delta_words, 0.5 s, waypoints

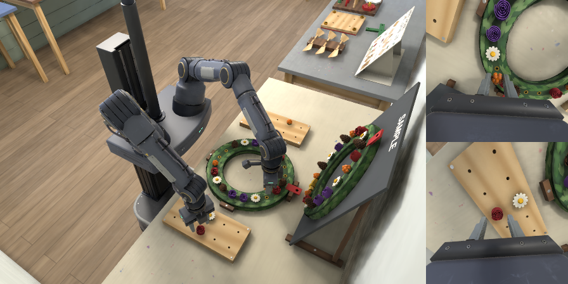R -102 1022 562, 1 100 0, 85 -1 52, 47. L 157 1012 703, 0 100 0, 9 0 100, 27. Base. Camera 1105, -4 73 68, 100 5 0

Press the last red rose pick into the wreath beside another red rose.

R right 1 down 26 away 1 L down 28 tipaway 0 close 11 B501500500
